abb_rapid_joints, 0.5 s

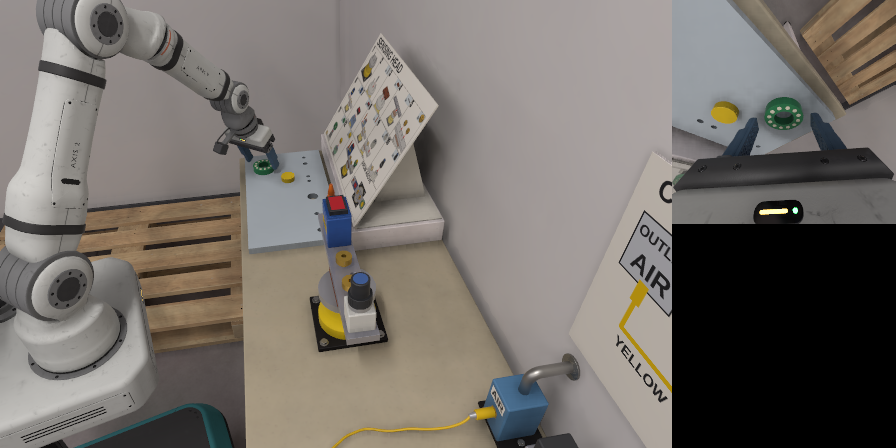R joints -38 28 107 0 23 1, 529 363 32, 30 23 -93, -61 79 0, 72. Torso joints 433. Camera 267 -688 673, 32 71 -63, 91 -42 -2
MoveAbsJ [-37.8,27.9,107.0,-0.2,23.2,0.5], vmax, fine, tool0;
g_MoveTo 71.7;
Set_torso [433.3];

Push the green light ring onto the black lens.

MoveAbsJ [-37.8,29.6,106.4,0.2,22.1,-0.1], vmax, fine, tool0;
g_MoveTo 31.7;
